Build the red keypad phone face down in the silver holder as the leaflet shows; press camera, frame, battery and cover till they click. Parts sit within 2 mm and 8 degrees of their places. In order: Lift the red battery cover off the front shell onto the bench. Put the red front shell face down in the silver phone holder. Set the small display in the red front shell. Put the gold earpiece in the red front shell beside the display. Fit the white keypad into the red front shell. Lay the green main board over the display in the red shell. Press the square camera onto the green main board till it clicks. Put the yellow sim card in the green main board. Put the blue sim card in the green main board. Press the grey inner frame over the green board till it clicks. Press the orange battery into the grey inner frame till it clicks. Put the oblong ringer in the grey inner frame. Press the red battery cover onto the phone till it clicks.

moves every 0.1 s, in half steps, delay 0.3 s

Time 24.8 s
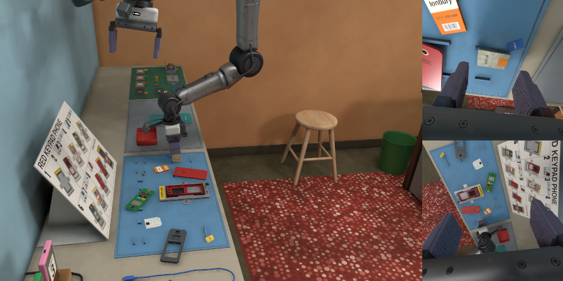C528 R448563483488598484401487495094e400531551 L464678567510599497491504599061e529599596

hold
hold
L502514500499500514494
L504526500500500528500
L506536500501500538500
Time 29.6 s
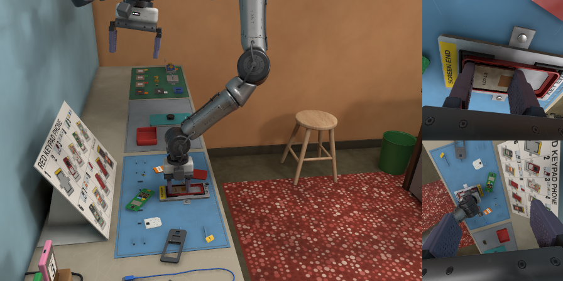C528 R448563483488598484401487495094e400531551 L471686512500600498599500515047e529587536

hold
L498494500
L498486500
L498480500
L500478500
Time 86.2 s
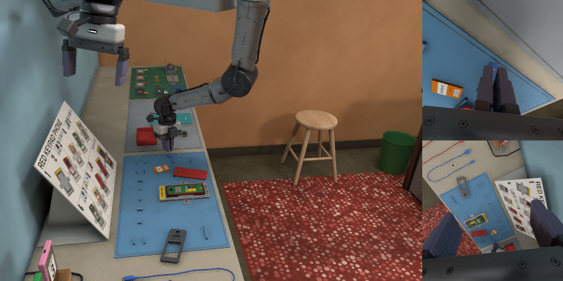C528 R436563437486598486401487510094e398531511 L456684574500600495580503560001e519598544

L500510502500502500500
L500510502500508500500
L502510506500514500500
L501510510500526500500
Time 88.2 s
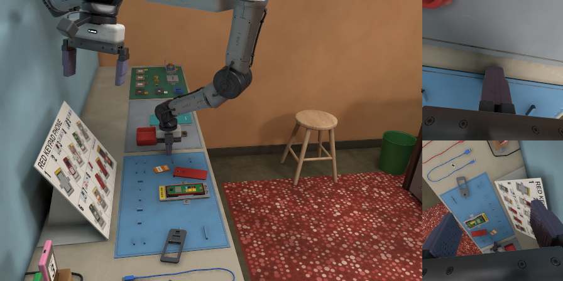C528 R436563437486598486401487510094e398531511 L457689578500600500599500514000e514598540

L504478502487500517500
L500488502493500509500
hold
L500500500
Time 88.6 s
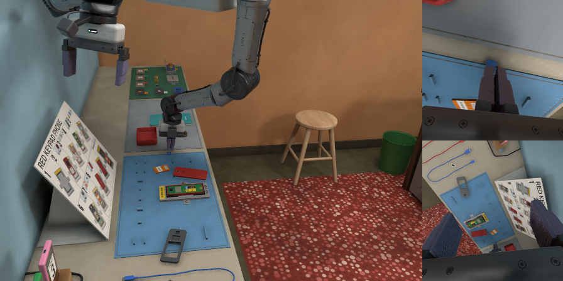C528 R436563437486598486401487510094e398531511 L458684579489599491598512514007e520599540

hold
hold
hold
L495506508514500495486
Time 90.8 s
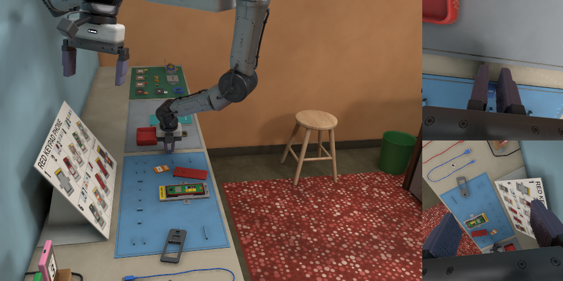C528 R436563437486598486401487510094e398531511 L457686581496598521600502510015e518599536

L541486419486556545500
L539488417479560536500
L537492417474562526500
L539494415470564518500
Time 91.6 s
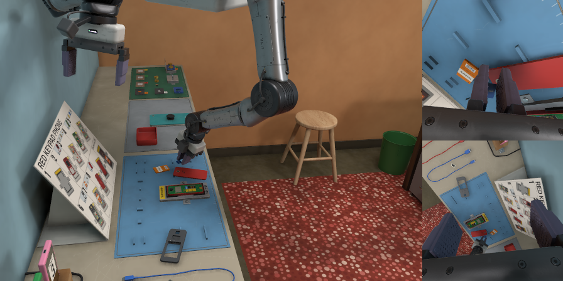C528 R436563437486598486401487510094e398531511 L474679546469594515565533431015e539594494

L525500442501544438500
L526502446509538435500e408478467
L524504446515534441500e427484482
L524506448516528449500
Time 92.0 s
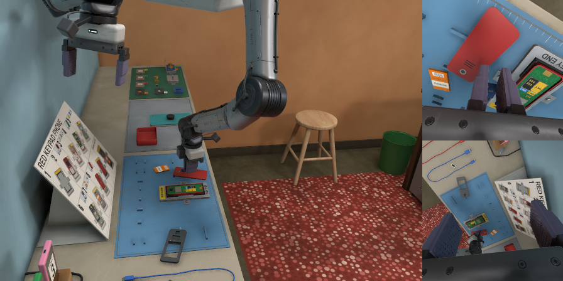C528 R436563437486598486401487510094e398531511 L480679531500599512536511408015e528587477

L519508459511518469500
L510510475507510487500
L507508491
L502504498
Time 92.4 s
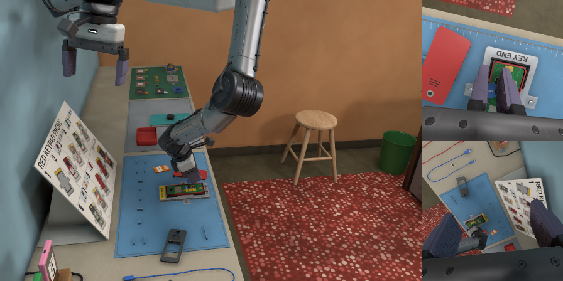C528 R436563437486598486401487510094e398531511 L486680519542589516518509402015e512584472

hold
hold
L500504500
L500506500500500498500
L500506500
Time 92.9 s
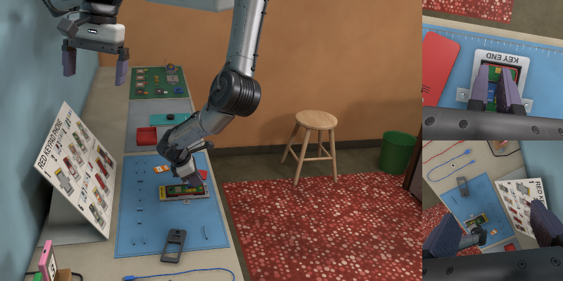C528 R436563437486598486401487510094e398531511 L487681517545588516515511402015e510583472

L498506500
hold
L498500498
L496500498
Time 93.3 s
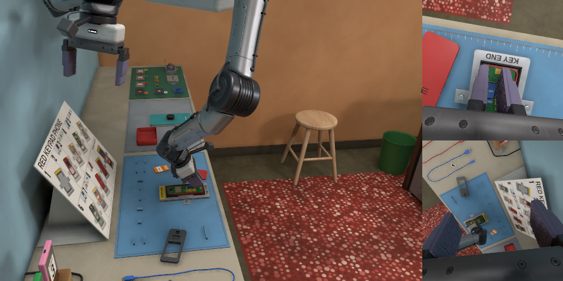C528 R436563437486598486401487510094e398531511 L487682517546587517515511402015e510584473

L496500496
hold
L500500500500500500505
hold
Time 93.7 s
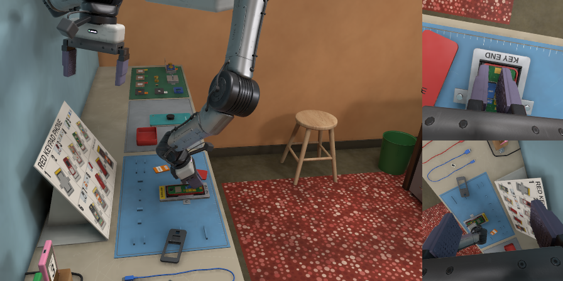C528 R436563437486598486401487510094e398531511 L487683517546587517515511402015e510584473

hold
hold
hold
L500494500
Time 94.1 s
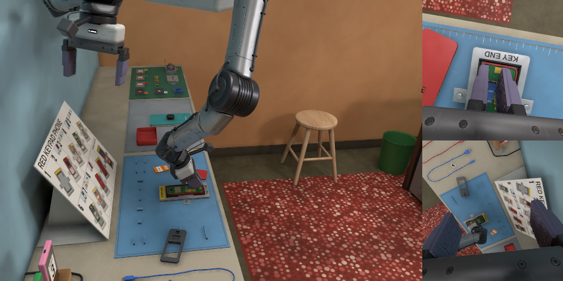C528 R436563437486598486401487510094e398531511 L486683517546587517515511402018e510584473

L500486500498500502516
L500482498492500519500
L502482498485500541500
L504484498479500557500
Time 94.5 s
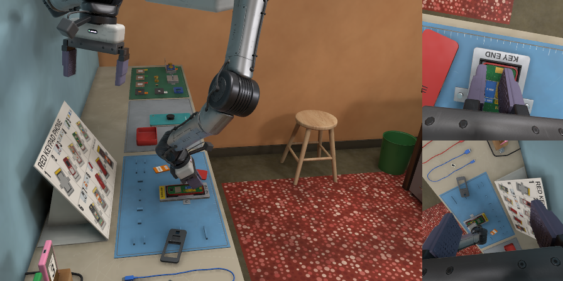C528 R436563437486598486401487510094e398531511 L486682517546587516515511402024e510584473

L500486502479500565500e572490482
L500490504484500547500e553494494
L500496502492500521500
hold
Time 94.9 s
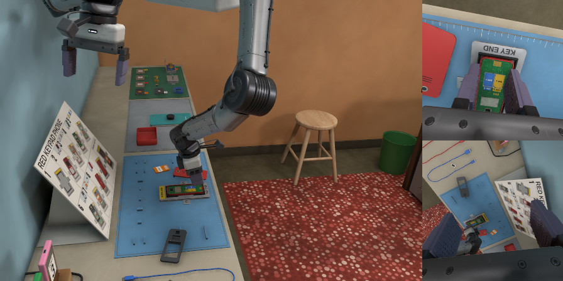C528 R436563437486598486401487510094e398531511 L486678516515599505513503401036e519581467

hold
L501490492500498500529
L496478480500494502500
L490476449495482514500
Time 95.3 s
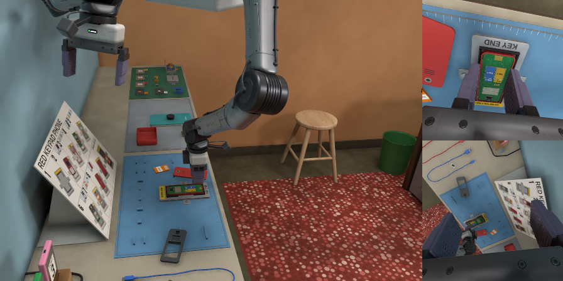C528 R435563437486598486401487510094e398531511 L486677516500600500513500401036e526580466

L486484423488470527500
L487492413483458535500
L481496408483448537500
L479502406488442529500
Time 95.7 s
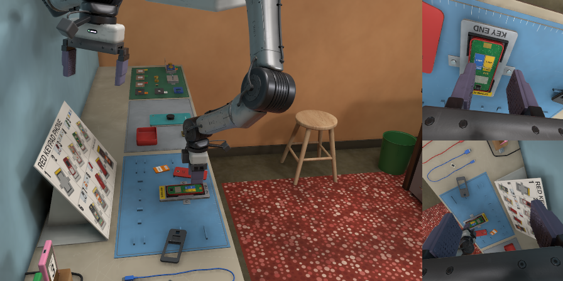C528 R435563437486598486401487510094e398531511 L485673509493600497522498402049e529578463

L482504404494438522500
L480506402503436516500
L482506402507436513500
L482508402513438507500
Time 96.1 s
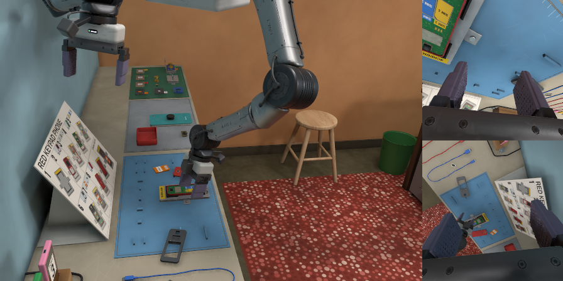C528 R436563437486598486401487510094e398531511 L481673489475595480558498419065e542576463

L482510404520442500500
L480512404524448498500
L479512410522456498500
L485512433516470499500
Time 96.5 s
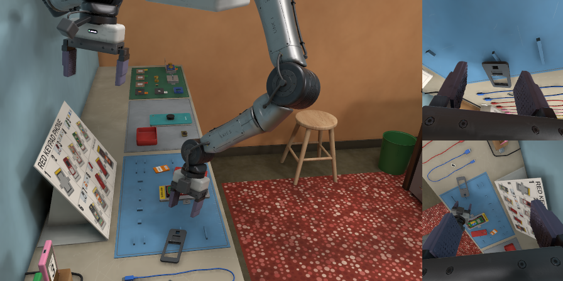C528 R436563437486598486401487510094e398531511 L477675468479595476589508455065e544575463

L489512459508484501500
L497508482502492500500
hold
hold
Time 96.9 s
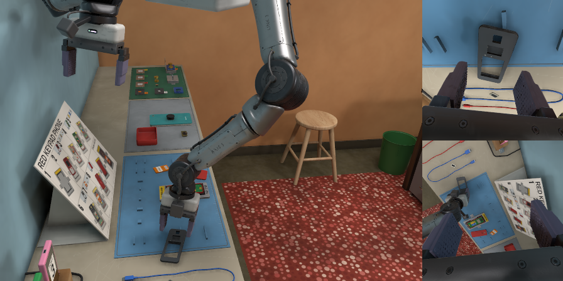C528 R436563437486598486401487510094e398531511 L473677451486598485598511483065e536573459

hold
L498512500511502491494
L496526498521502484500
L490534495528502478500
L496538498532502476500
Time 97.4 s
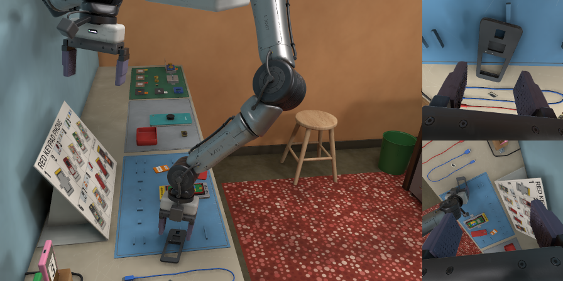C528 R436563437486598486401487510094e398531511 L473678450486598485598511485065e535573459

L496528502521500486500
L498518502508500495500
L504512502
L500506502500500500486
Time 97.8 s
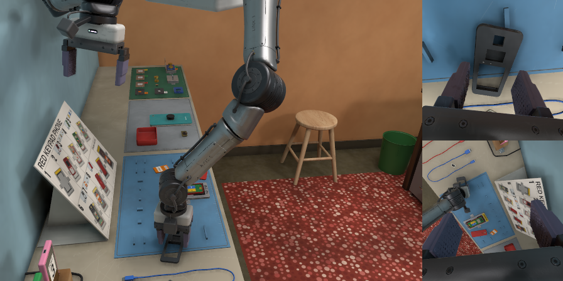C528 R436563437486598486401487510094e398531511 L472685449501600504599500485059e521575460

hold
hold
hold
hold
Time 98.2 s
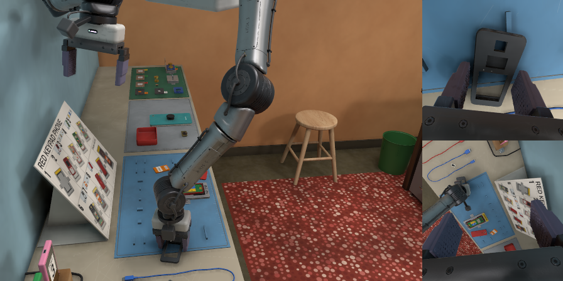C528 R436563437486598486401487510094e398531511 L472688450503600508599498485059e517577462

hold
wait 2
L502488504498498500500
L501478514496492502500
L503474536487478509500e559496493
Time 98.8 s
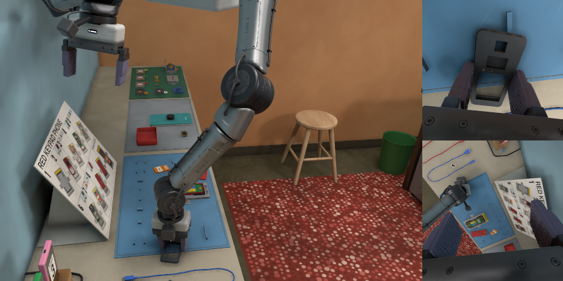C528 R436563437486598486401487510094e398531511 L472688450503600508599498485049e517577462

L503476556477464516500e582508509
L507484569472454526500e588520531
L503488566469448536500
L503490566477444538500
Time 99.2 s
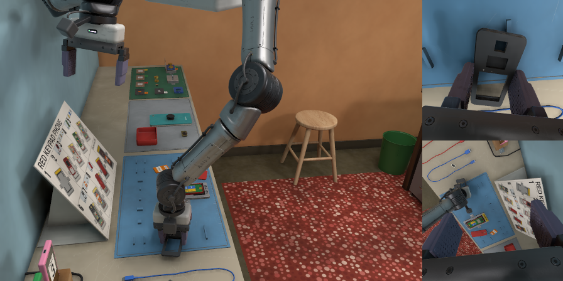C528 R435563437486598486401487510094e398531511 L472684453500600503600500492049e524576460

L505492569489440539500
L504494571503434534500
L504496571518432528500
L504496571526432522500
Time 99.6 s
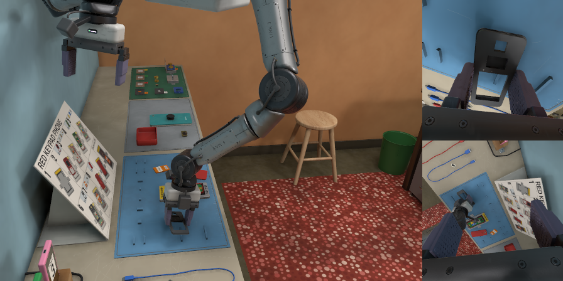C528 R436563437486598486401487510094e398531511 L473681467481596480593524527049e542581470

L504498571529432518500
L506500573531432509500
L504500573536436499500
L504502571535438485500
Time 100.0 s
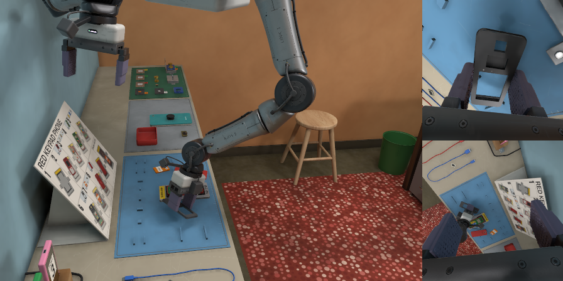C528 R436563437486598486401487510094e398531511 L474680483472593478562536570049e552588487

L504504571534442475500
L502506572526448472500
L505508569516456475500
L504512550507472485500
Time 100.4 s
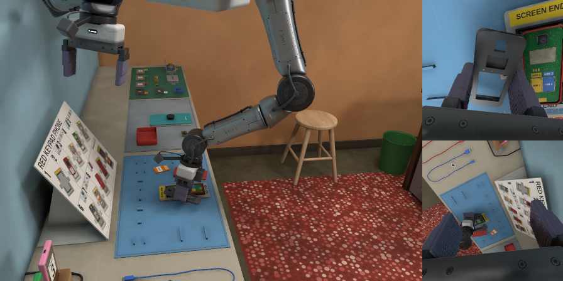C528 R436563437486598486401487510094e398531511 L475680498481598489519515597049e554592500

L504514528502486494500
L501510510
hold
hold
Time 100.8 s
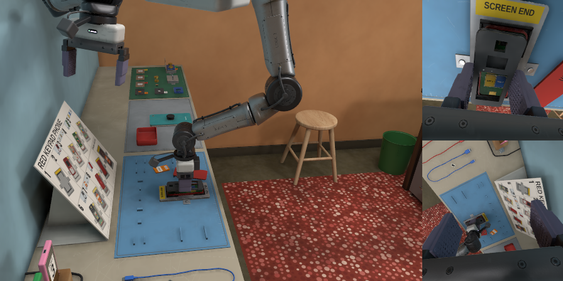C528 R436563437486598487401487510094e398531511 L476682512500600500488500599049e548596511

hold
L500500498
L498502498
L498506498
L498508500
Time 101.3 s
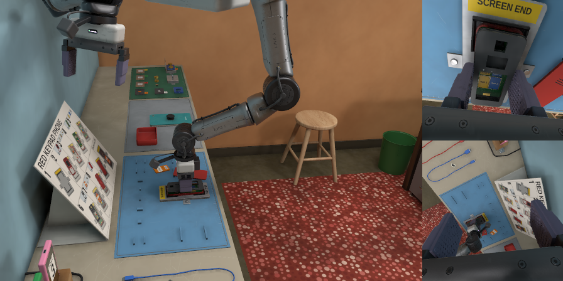C528 R436563437486598486401487510094e398531511 L476683513500600500486500599049e547596513

L500506500
hold
L500504500
L500504500
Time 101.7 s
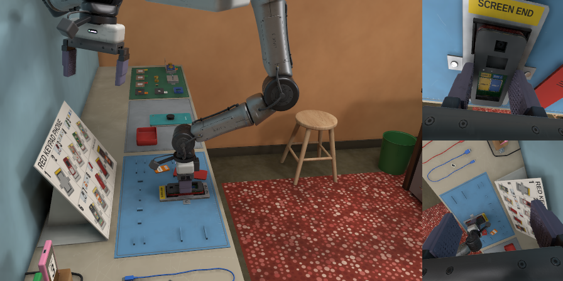C528 R436563437486598486401487510094e398531511 L476684513500600500486500599049e546596513

L500504500
hold
hold
L500506500
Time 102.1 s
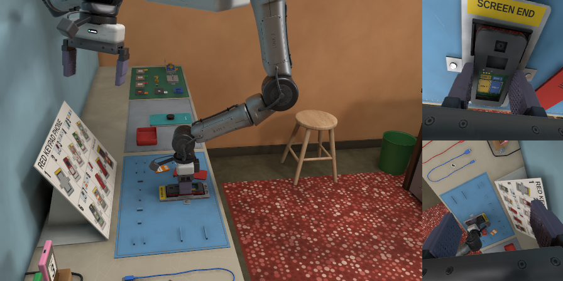C528 R436563437486598486401487510094e398531511 L476685513500600500486500599049e546597513

L500510500
L500514500500500500500
L500518500
L500522500
L502526500
L502530500
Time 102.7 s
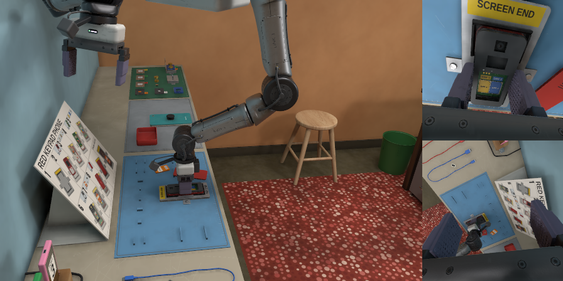C528 R436563437486598486401487510094e398531511 L476685513499600500486500599049e546596513

L502532500
L502532500
L502530500
L502520500
L502512500
